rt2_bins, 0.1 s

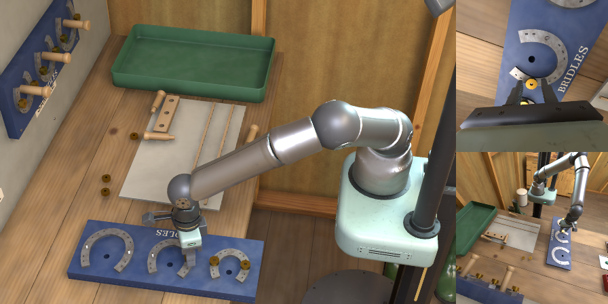R 483 335 58, 0 0 -100, 41 -91 0, 37. Base. Camera 193 1322 1373, 14 -71 -69, -98 -19 0

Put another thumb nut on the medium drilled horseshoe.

0 136 123 134 132 124 132 168 128 128 128
